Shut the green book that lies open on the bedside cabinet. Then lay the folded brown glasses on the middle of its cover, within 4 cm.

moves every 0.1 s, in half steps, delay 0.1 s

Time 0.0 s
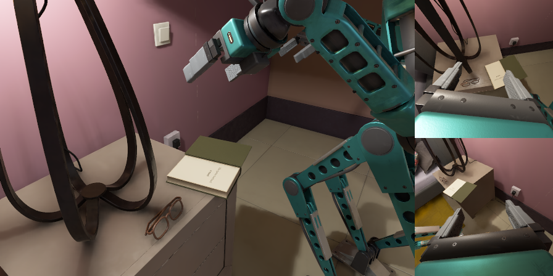C530 R572559502419553474470501595094e681550487 L501539380443564551576518562094e590550346

hold
L500500502
L497500507500504502500
L493498518503508505500e499498496
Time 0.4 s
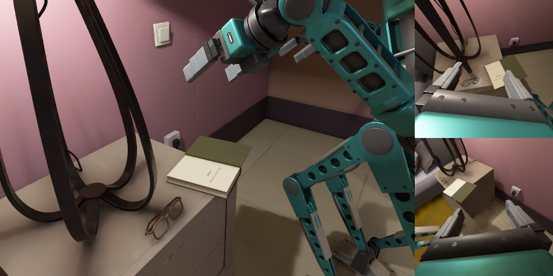C530 R572559502419553474470501595094e681550487 L501539381443564551576518562094e589550346

L489498529506512509500e501496494
L485498540509514513500e500496492
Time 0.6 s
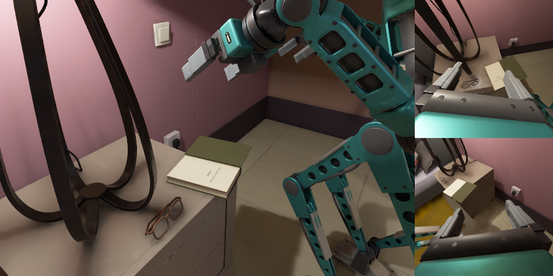C530 R572559502419553474470501595094e681550487 L500539383443562555578519559094e589550345

L483498550511518516500e500496490
L485496560514520518500e498494488
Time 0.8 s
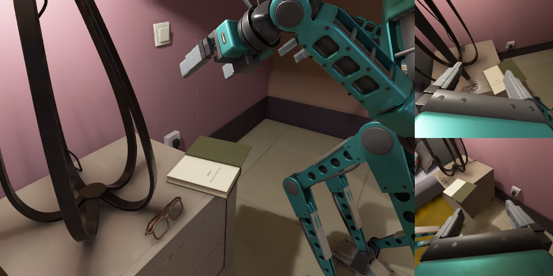C530 R572559502419553474470501595094e681550487 L498539388444557560581521555094e589549344

L487496568514520522500e500492488
L490500571517520523500e499492486
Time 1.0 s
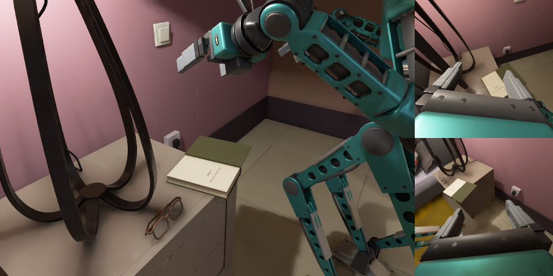C530 R572559502419553474470501595094e681550487 L497538395445550567583524550094e589548343

L492502573521518522500e499490484
L494506571522516520500e497490484
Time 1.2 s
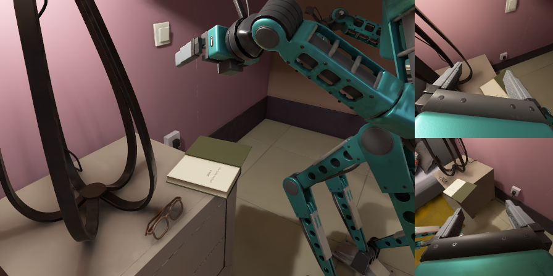C530 R572559502419553474470501595094e681550487 L496539403446540574584529545094e588547341

L499514567522510520500e500486482
L502522563520504518500e500486482
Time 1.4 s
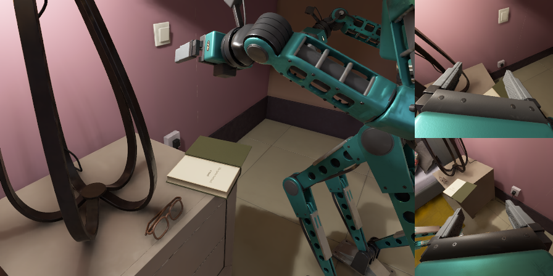C530 R572559502419553474470501595094e681550487 L495539411448529580585531543094e588546339

L505532554517500515500e498486482
L509544545516494511500e498486482
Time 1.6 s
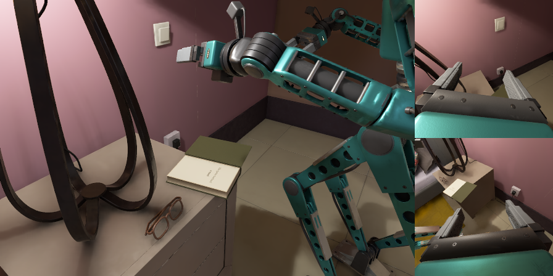C530 R572559502419553474470501595094e681550487 L495542417447520582583534545094e588545337

L515556534512488508500e500486480
L519566523505484505500e500484480
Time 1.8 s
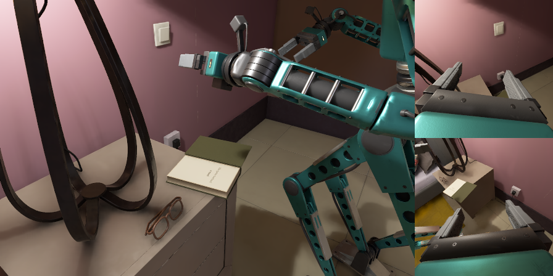C530 R572559502419553474470501595094e681550487 L496548422444513582580534550094e588543335

L523576512498480500500e498484482
L531586502491478498500e498486480
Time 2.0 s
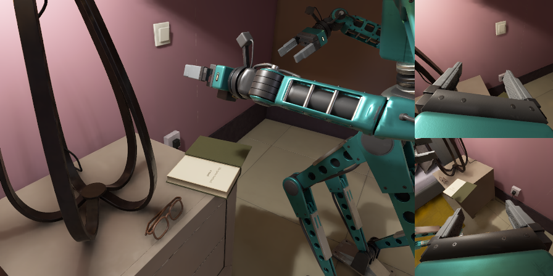C530 R572559502419553474470501595094e681550487 L499555424438512578576534555094e588541333

L537590491487478498500e500484482
L543596479481478496500e501484484
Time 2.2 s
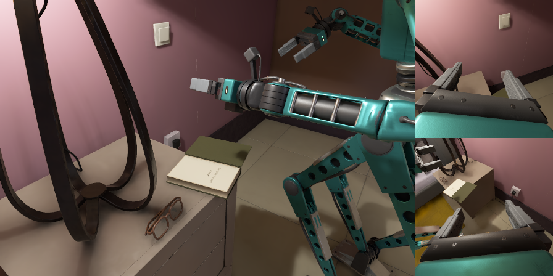C530 R572559502419553474470501595094e681550487 L502565424432515572572536560094e588540331

L548588474479482496500e499484484
L553586467475484495500e501486485
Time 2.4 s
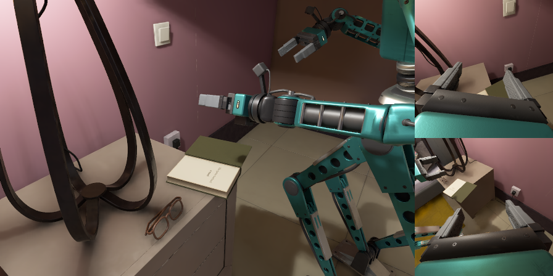C530 R572559502419553474470501595094e681550487 L507575422427521565567539563094e588538330

L552576465474486493500e499488486
L550566464474488493500e500490488
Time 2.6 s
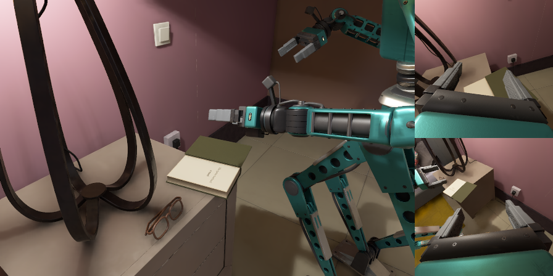C530 R572559502419553474470501595094e681550487 L513584418424528558564544563094e588537328

L544556465477490496500e500490492
L537544470481492498500e499492494
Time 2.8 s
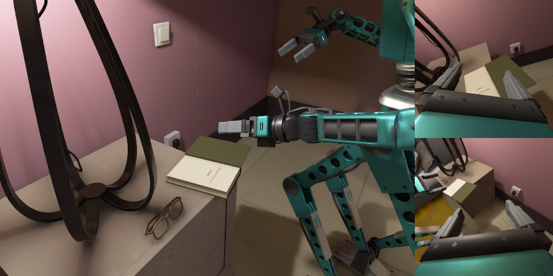C530 R572559502419553474470501595094e681550487 L519591414422535552563548561094e588536327

L530532478485494497500e499494494
L520518486489498496500e499496496
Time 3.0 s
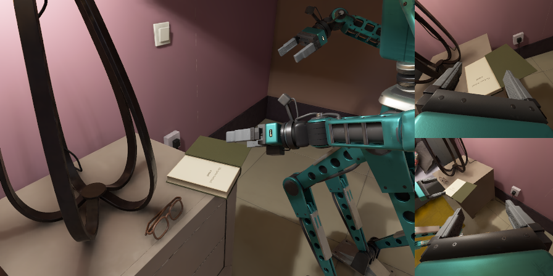C530 R572559502419553474470501595094e681550487 L522595411421539547561552559094e588535326

L509508492e500498498
hold
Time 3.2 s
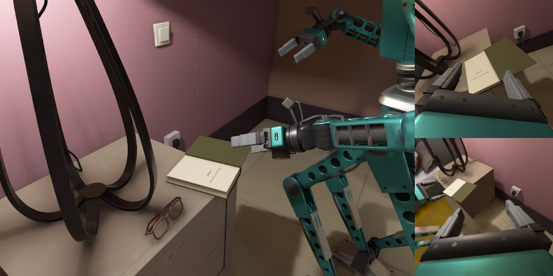C530 R572559502419553474470501595094e681550487 L524597410421542545562553558094e588535326

hold
hold
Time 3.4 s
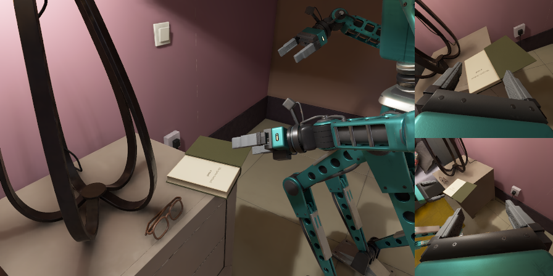C530 R572559502419553474470501595094e681550487 L524597410421542545562553558094e588535326

Le483500497
Le453498491
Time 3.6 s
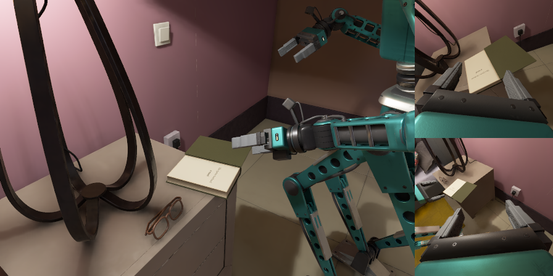C530 R572559502419553474470501595094e681550487 L524597410421542545562553558094e587535326

L500500502e433496489
Le427494494
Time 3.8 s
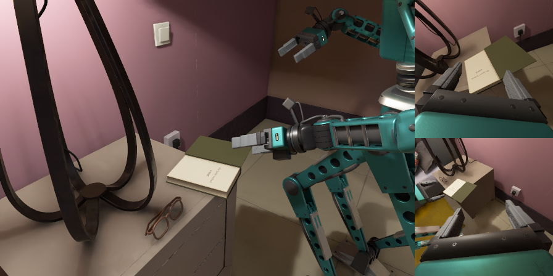C530 R572559502419553474470501595094e681550487 L524597410421542546562553558094e580534324

Le428494498
Le429494502
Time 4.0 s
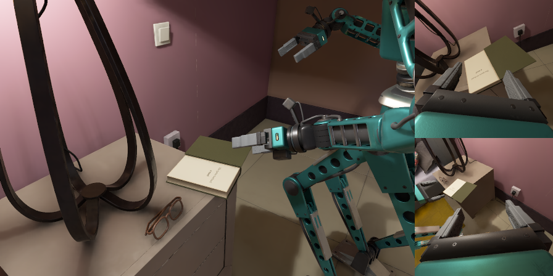C530 R572559502419553474470501595094e681550487 L524597410421542546562553558094e572533324

Le432494505
L500500500498500500468e439496510
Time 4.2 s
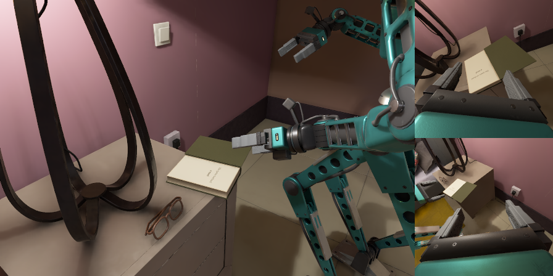C530 R572559502419553474470501595094e681550487 L524597410421542546562553558094e564533324

L501502504496498499500e465502511
L504506509491498498500
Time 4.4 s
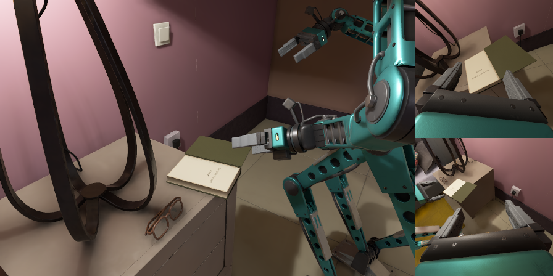C530 R572559502419553474470501595094e681550487 L524597410421543544562554557087e560533325

L506510519483496495500
L509514527474494493500
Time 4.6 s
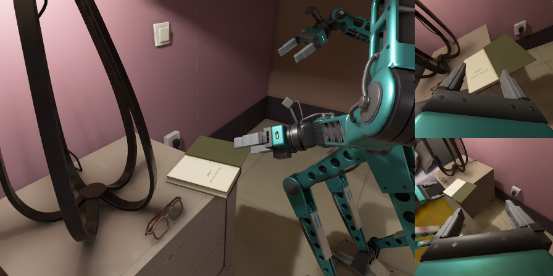C530 R572559502419553474470501595094e681550487 L525598412421546541562556555069e561535327

L513520536469494490500
L518528539467492488500
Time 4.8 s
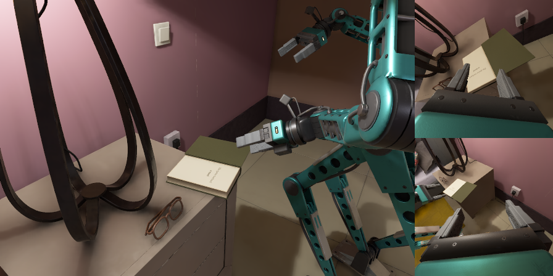C530 R572559502419553474470501595094e681550487 L526601416422553533562560550062e563540331

L527540546465492489500
L535550552466494490500
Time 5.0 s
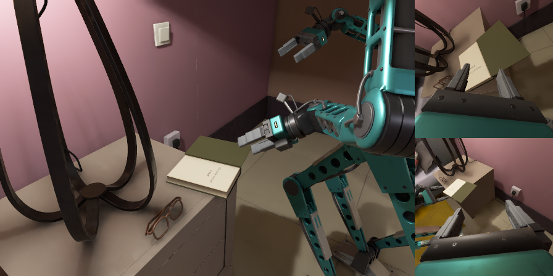C530 R572559502419553474470501595094e681550487 L529605421424560523563564544062e566546339

L534562557472496491500e518554590
L523566553480496494500e487540588
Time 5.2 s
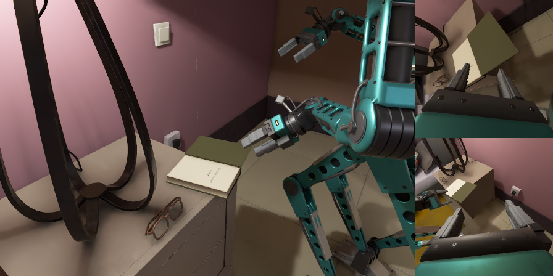C530 R572559502419553474470501595094e681550487 L533612427425565514565566538062e569553349

L487552539489498496500e470522565
L454532527497498496500
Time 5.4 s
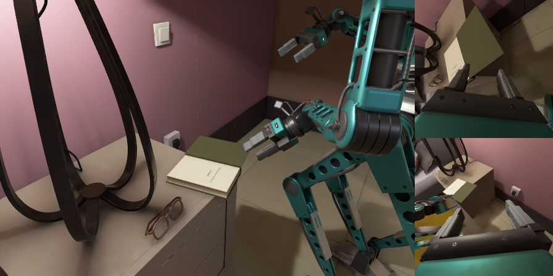C530 R572559502419553474470501595094e681550487 L532618432426566510565567535062e566555357

L451506512508492498500
L467482500516486499500
